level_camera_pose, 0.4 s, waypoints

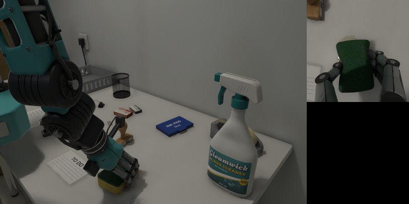R -90 391 445, 29 90 34, 87 -10 -48, 45, tips 0 -32 122, 19 26 123, 0 28 123, -19 28 123. Camera 414, -1 41 91, 100 2 0
R477598361529590534587490452045t500500500i500500500m500500500r500500500

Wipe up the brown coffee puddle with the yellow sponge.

R482598368529589534587491451031t500505500i500498500m500497499r500498500
